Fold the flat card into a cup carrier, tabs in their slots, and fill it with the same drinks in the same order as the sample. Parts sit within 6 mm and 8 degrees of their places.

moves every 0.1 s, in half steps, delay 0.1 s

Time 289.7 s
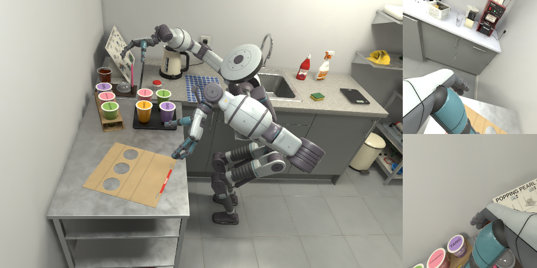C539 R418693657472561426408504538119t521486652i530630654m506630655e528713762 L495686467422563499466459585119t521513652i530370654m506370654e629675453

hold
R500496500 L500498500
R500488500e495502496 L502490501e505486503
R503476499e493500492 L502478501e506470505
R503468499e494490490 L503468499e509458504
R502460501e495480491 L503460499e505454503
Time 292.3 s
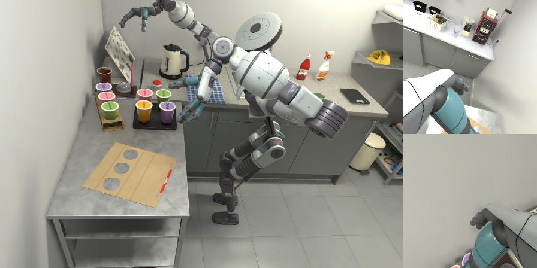C539 R419644657472561426408503538119t521486652i530630654m506630655e527677755 L496639467421562499466459585119t521513652i530370654m506370654e630628453

R500456500e509454495 L500458500e499456493
R500460500e512456494 L500460500e497456492
R500458500e512454493 L500458500e496456489
R497464501e514456493 L498462499e494456488
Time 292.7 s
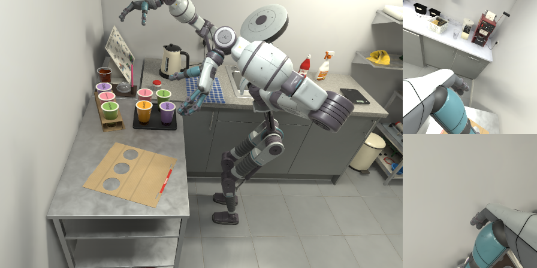C539 R419635657472561426408503538119t521486652i530630654m506630655e528668753 L496630467422562499466459585119t521513652i530370654m506370654e630619451

R497476501e516460494 L496472500e493460488
R496492500e512476494 L495486502e492472489
R494504499499500497500 L493496501499500497500e490488493
R494510499 L496504500
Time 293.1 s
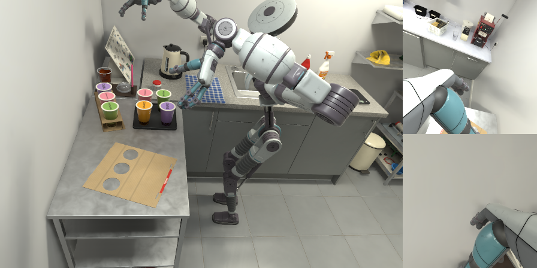C539 R419629657472561426408503538119t521486652i530630654m506630655e531660752 L496624467421562499466459585119t521513652i530370654m506370654e629611449

hold
R502490501
hold
hold
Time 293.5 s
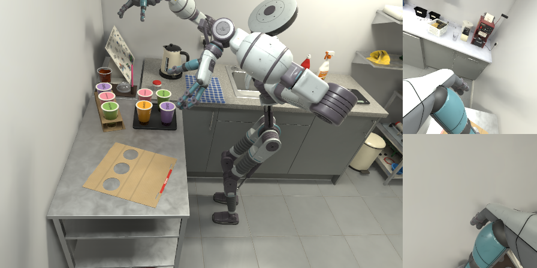C539 R418631657473561426408505538119t521486652i530630654m506630655e531661752 L495625467423563499466460585119t521513652i530370654m506370654e627611449

L502498501 B500501500
B499504500
B498508500
B496513501
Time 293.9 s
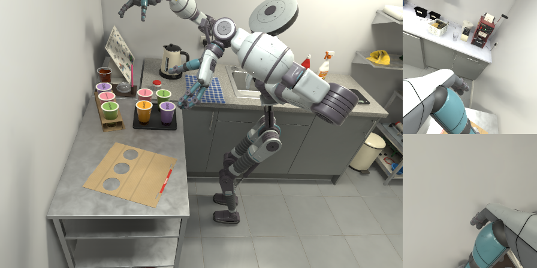C539 R418631657472561426408504538119t521486652i530630654m506630655e531661751 L495625467422563499466460585119t521513652i530370654m506370654e627611448

B495517501
B494521501
B494525501
B493529501
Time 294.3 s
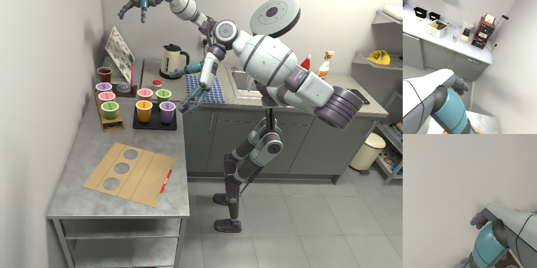C539 R420631650473561425407504538119t521486652i530630654m506630655e532661745 L497625460422563498466460585119t521513652i530370654m506370654e629611442

B492531501
B491534502
B491536502
B490538502
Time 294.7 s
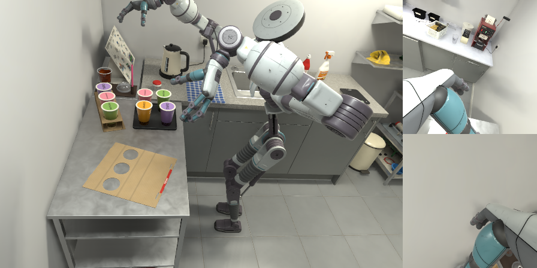C539 R422631637473561425407505537119t521486652i530630654m506630655e534661732 L500625448422563498465460585119t521513652i530370654m506370654e632611429

B490539501
B489541502
B490541502
B489541502
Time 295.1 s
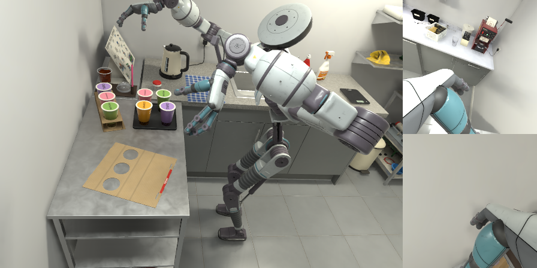C539 R425631619473561425407504537119t521486652i530630654m506630655e537661715 L504625431422563498465459584119t521513652i530370654m506370654e637611413

B490540502
B490539502
B490538502
B490536501
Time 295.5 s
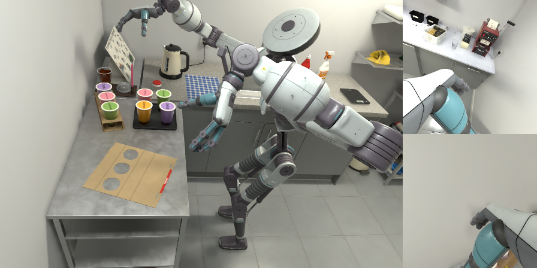C539 R429631601474561425407504536119t521486652i530630654m506630655e540661698 L509625413422563497464459584119t521513652i530370654m506370654e641611397

B491534501
B492531501
B493528502
B494524501
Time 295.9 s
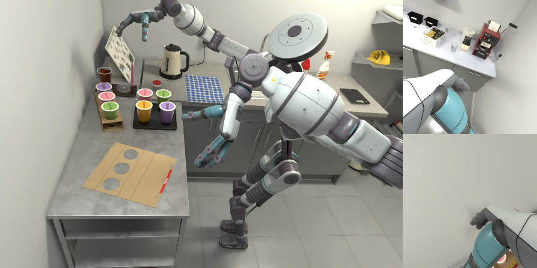C539 R432631586474561425407504536119t521486652i530630654m506630655e542661684 L513625398422563497464459584119t521513652i530370654m506370654e645611382

B495521501
L498498504 B496517500
B497513501
B498508501
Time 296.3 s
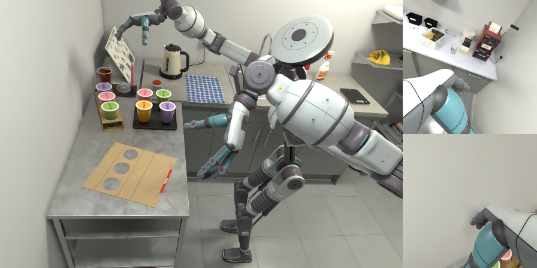C539 R433631577474561425407504536119t521486652i530630654m506630655e544661674 L515625389422563497464459584119t521513652i530370654m506370654e647611373

hold
hold
hold
hold
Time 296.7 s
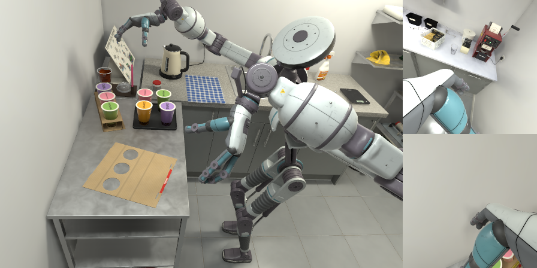C539 R434631574474561425407504536119t521486652i530630654m506630655e544661672 L515625386422563497464459584119t521513652i530370654m506370654e648611371

R502502492498498499500
R507502477493496497500
R509504462486494496500e497502496
R513506449481492493500e497498496
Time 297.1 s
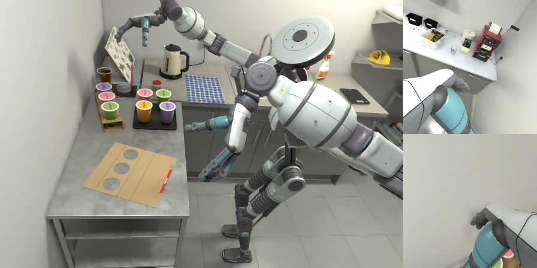C539 R434631573476560423406506534119t521486652i530630654m506630655e544661672 L515624387422563497464459584119t521513652i530370654m506370654e648611372

R520508439475488488500e495500496
R527508424467486485500e493504492
R531508415463484480500e491506491
R537504404456484477500e490506489
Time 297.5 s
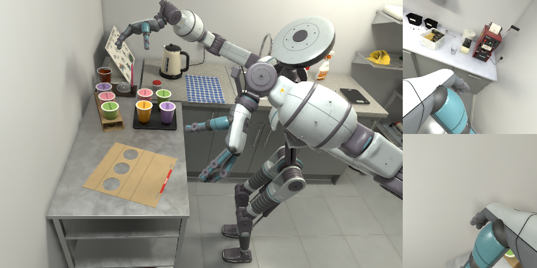C539 R438632560486547413405518525119t521486652i530630654m506630655e543662671 L515625387422563497464459584119t521513652i530370654m506370654e648611371

R543504401450484470500e488510488
R548498399447484463500e488510488
R548496403443484457500e487510485
R545492411439486451500e487510485
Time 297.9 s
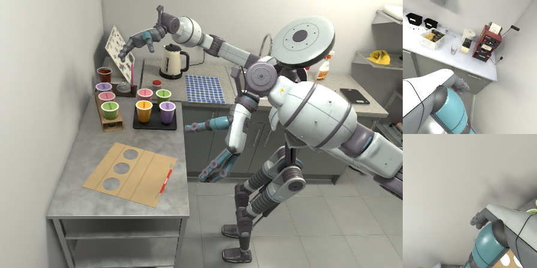C539 R447631539502517401409541505119t521486652i530630654m506630655e540663668 L515625387422563497464459584119t521513652i530370654m506370654e648611371

R540492417438488444500e487512485
R533496425437490437500e486514482
R522496435437492432500e486512482
R509500444438496426500e486512482
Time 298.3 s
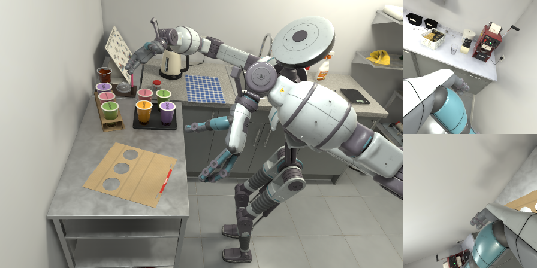C539 R455628522508471405431567474119t521486652i530630654m506630655e538665665 L515625387422563497464459584119t521513652i530370654m506370654e648611372

R493512455438500422500e483514479
R480518464441504419500e483510479
R466528475445510421500e483504479
R456538481449514425500
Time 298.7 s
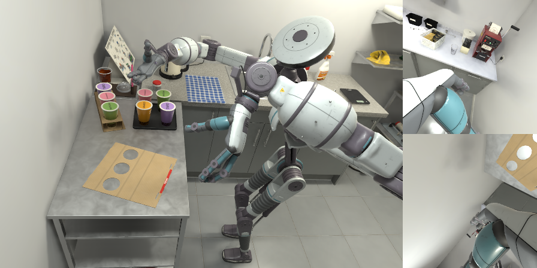C539 R453627513483435426470575441119t521486652i530630654m506630655e534667661 L515624387422563497464459584119t521513652i530370654m506370654e648611371

R449546491454520429500
R447552499460522435500e483486479
R448556506466526442500
R451564510472528447500
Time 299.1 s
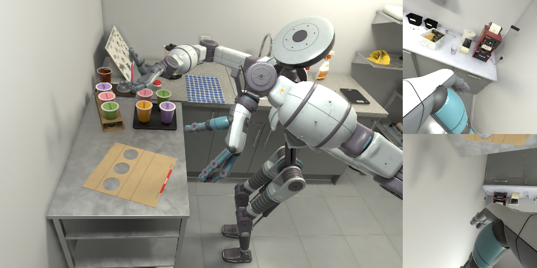C539 R441636513441433455496558419119t521486652i530630654m506630655e531667657 L515624387422563497464459584119t521513652i530370654m506370654e648611372

R456564517476528453500
R463566518480528457500e486480482
R470566521483528461500e488478483
R476558522486526464500e489476486
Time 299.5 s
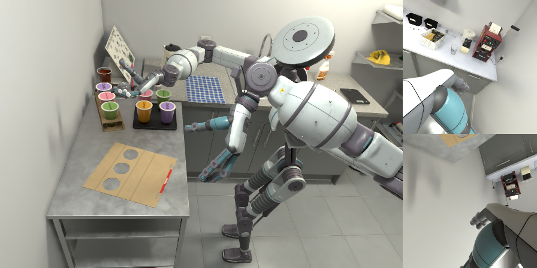C539 R431650517415452480496543410119t521486652i530630654m506630654e528665653 L515625387422563497464459584119t521513652i530370654m506370654e648611372

R481556522488524470500e491484487
R486552520492520474500e491488487
R491542518494518480500e494488490
R495534515494514484500e494490493
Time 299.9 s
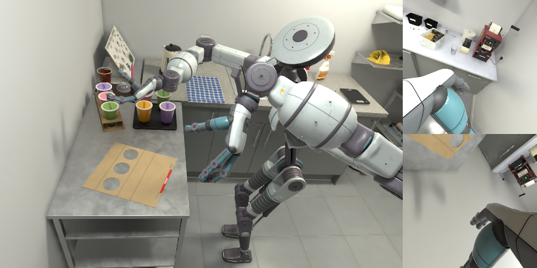C539 R427663522405470499490536407119t521486652i530630654m506630654e526662650 L515624387422563497464459584119t521513652i530370654m506370654e648611372

R498526510496510489500
R497514505499506493500
hold
R500500500
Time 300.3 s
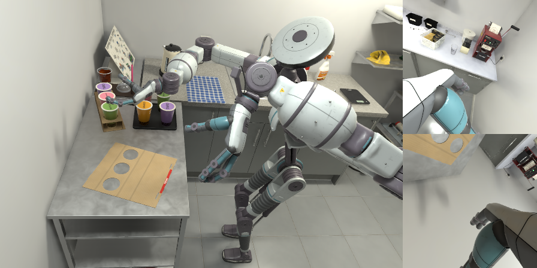C539 R426669525403478507485535407119t521486652i530630654m506630654e525661649 L515624387422563497464459584119t521513652i530370654m506370654e648611372

hold
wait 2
Lt518490503i501493497m500497500
Lt556457498i503479490m500483497
Lt574420477i506462476m500467491
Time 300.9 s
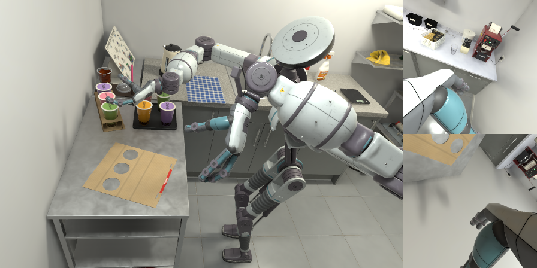C539 R426669525403478507485535408119t521486652i530630654m506630654e525661649 L515624387422563497464459584119t525512653i530370653m506369655e648611372

Lt553394452i506461472m500455481
Lt504399442m501459476
Lt477434460m501479485
Lt476469482i501493492m500488489
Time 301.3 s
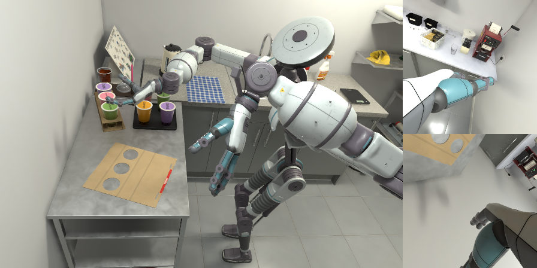C539 R426669525403478507485535408119t521486652i530630654m506630654e525661649 L515624387422563497464459584058t600406611i536332630m506322637e648611372

Lt490490493i501496496
Lt493495497i501493492
Ri499500500m500494500 Lt494497499m500498498
Ri496500500m500465495 Lm500498497
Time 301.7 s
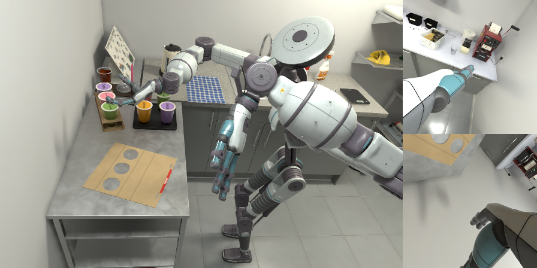C539 R426669525403478507485535408119t521486652i530630654m506630654e525661649 L515624387422563497464459584035t577374592i537327625m506310626e648611372

Ri494500499m501436471 Li501497495
Ri493500499m502437449 Li500500499
Rm503461446 Lm500498497
Li500500499m500498497
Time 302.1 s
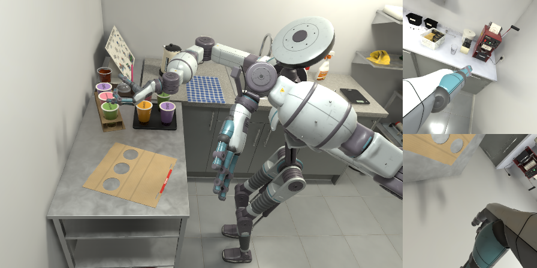C539 R426669525403478507485535408092t521486652i524629653m507568627e525661649 L515624387422563497464459584033t572372592i537326624m506311627e648611372

Li501495493m500498497
Rm500499496 Lm500498498
Lm500497496
hold
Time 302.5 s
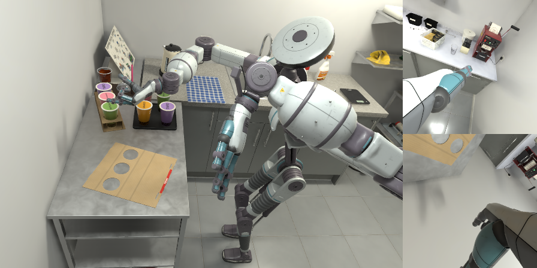C539 R426669525403478507485535408086t521486652i522630653m509555594e525661649 L515624387422563497464459584032t572372592i537327625m506312629e648611372

hold
R503508499496502494500t500503501i500490502 L494518508494512499500m500498497
R504518495495504487500t500506501i500487502 L486536515489526499500m500497496
R506524492493504481500t500509501i500485501 L482550520486534498500
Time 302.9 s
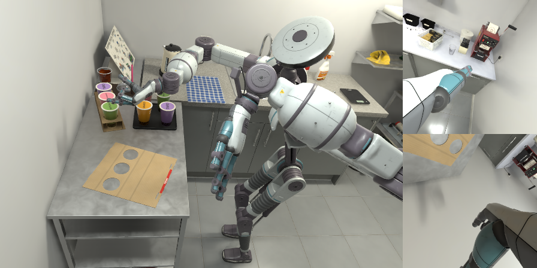C539 R426670525402481508486534407082t522487652i522624654m508555593e525661649 L515627388422563499468462587032t572372592i537326624m506313630e648612371

R505524489492504480500t500510500i500488500 L482550520486536498500
R507526490492504479500t500510500i500489500 L481552522483538499500
R506528492492504479500t500511500i500490497 L480552524483538499500
R505526494492504479500t499511500i500489491 L480550524483538499500
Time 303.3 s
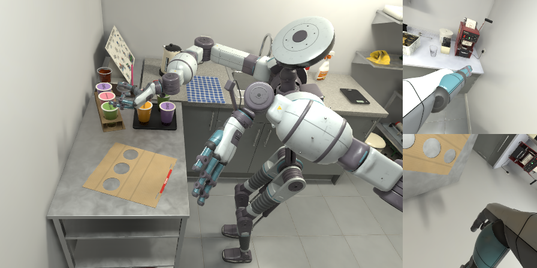C539 R427676523401495512488531406061t522500653i522608654m508555593e524660647 L511637393425565512492472596032t572372592i537326624m506313629e651619369

R505528494492504479500t500510499i502490486 L480550524485538499500
R504528491492504479500t500510495i502491484e494490488 L480552524485538499500
R504528491492504479500t502511487i503491489 L478552523486536498500
R504526491492506479500t502512482i501496495 L478550523483536499500
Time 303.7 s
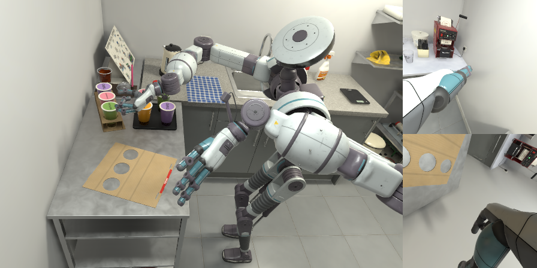C539 R428682522401509514489528405042t522512652i524595640m508555593e523660645 L507646398430567523515482597032t572372592i537326624m506313629e655622369

R505530494492506479500t502509485i501497499 L478552523483536499500
R503528493492504479500t501504492 L478552523485538499500
R503526493492504479500t500503497i500499500 L478552523486538498500
R504526491492504479500t500503499 L477550525486538498500
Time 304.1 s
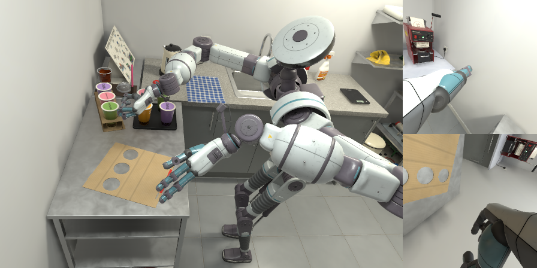C539 R429689520405526516490524403027t524524634i525589635m508555593e521659642 L503658404439572534543493590032t572372592i537326624m506313629e655624369

R504528491491504478500 L477550525483536499500
R503528493491504478500t500502499i500496499m500500499 L478552523485536499500
R503528493492504479500t500501500i500499500m500499500 L477552525485538499500
R503528493492504479500m500499500e495494491 L477550525485538499500
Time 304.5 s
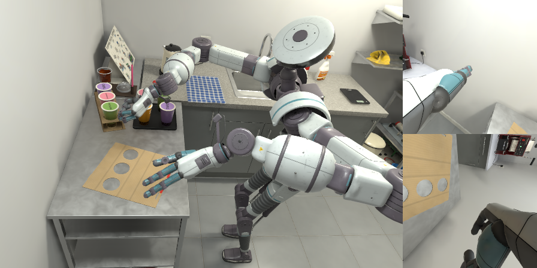C539 R431695518410541517490519402023t524528633i525587635m508555593e520659640 L499669410450577540565502576032t572372592i537326624m506313629e652625367

R503528493492504479500i500502501m500500501 L477550525484536497500
R503528493492504479500i500501500 L477552525484536497500
R503530493492504479500 L476550526485538499500
R503530493492504479500 L476548526485538499500
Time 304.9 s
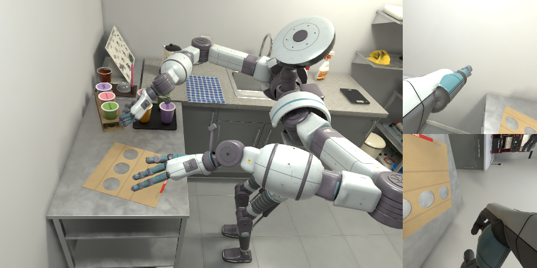C539 R432702517418554517490515402023t524528633i525588635m508554593e519659638 L495680415463582543583509555032t572372592i537326624m506313629e646627365

R503528493492504480500 L476548526486536498500
R503528495492504479500 L477546525486536498500
R503530495492504479500 L476546526485538499500
R501530494492504479500 L476544526483538499500
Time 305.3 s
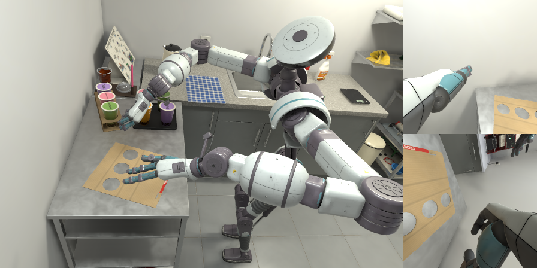C539 R433708515427567516489511401023t524528633i525588635m508554593e518661636 L491689421475587542595512530032t572372592i537326624m506313629e637631363

R503532493492504479500 L477544529483536499500
R503532493492504479500 L477542529486536498500
R503530493492504480500 L478542527486538498500
R501532494490504480500e495510491 L477542529483538499500
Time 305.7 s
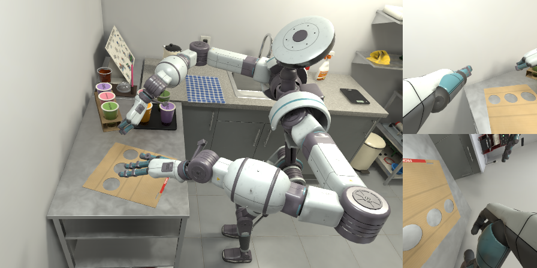C539 R434715514438578514487508401023t524528633i525588635m508554593e518663634 L487698427487592537599513503032t572372592i537326624m506313629e626640361

R501530494491504478500e495510491 L477542529483538499500
R501532494492504479500e496514489 L477542529484538497500
R503532495492504479500 L477540529486538498500
R503532495492504479500 L477542529485536499500
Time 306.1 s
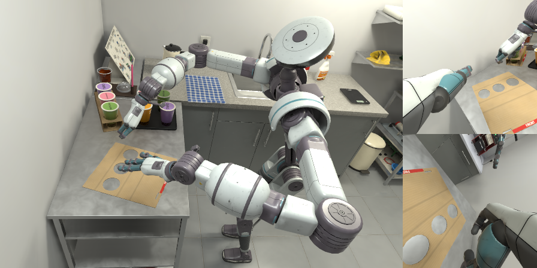C539 R435722512451586510485503401023t524528633i525588635m508554593e517666632 L483707432497596528596511474032t572372592i537326624m506313629e614654360

R503532493492504479500 L479544530483536499500
R502530492492504480500 L478542532483538499500
R501532494492504480500 L478542532484538497500
R500532496492504479500 L477542529484536497500e432556523
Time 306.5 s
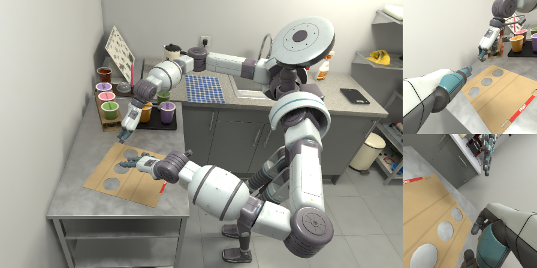C539 R436728511464593506482500402023t524528633i525588635m508554593e516670630 L479716438503598517586506449032t572372592i537326624m506313629e601668362

R500534496492504479500 L479542530483536499500
R503532495492504479500 L479542530483538499500
R503534493492504480500 L481544531484538497500
R503534493492506480500 L480542533484536497500
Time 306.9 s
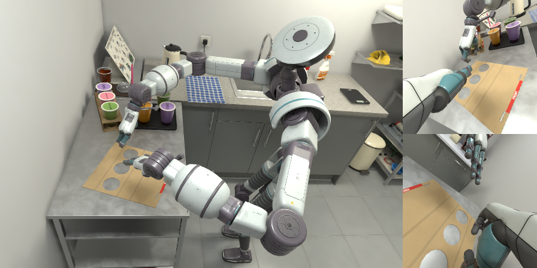C539 R437735509479598502480498402023t524528633i525588635m508554593e516675627 L475725444508600504569498428032t572372592i537326624m506313629e588679368

R500536496492506479500 L480542533483536499500
R501542494492504479500e500530482 L480542533483538499500
R501550494492504480500e501532480 L481544531484538497500
R502560496493502486500 L481554531484536497500
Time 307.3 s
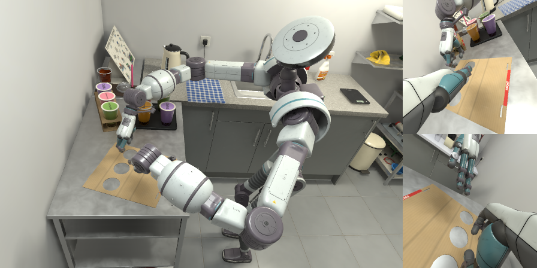C539 R438743508493600497476495403023t524528633i525588635m508554593e516682623 L471733450508599491548488413032t572372592i537326624m506313629e575688375

R501562498497502492500 L483566527485534499500
R501558498 L489582519489524499500
R501546498 L494586508496512500500
R500524500500500500500 L499558502
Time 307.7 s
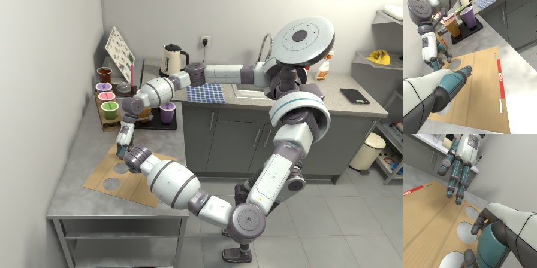C539 R438755507499600495474494404023t524528633i525588635m508554593e517689620 L468748454506598480529479407032t572372592i537326624m506313629e565695383

hold
R500498500 L500498500
hold
hold
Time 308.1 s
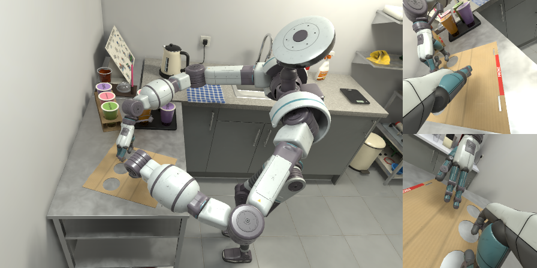C539 R438757507499600495474494404023t524528633i525588635m508554593e517691619 L468753454506598480529480406032t572372592i537326624m506313629e565698384

hold
hold
hold
hold
R499516497 L506524501498500499500e504500497
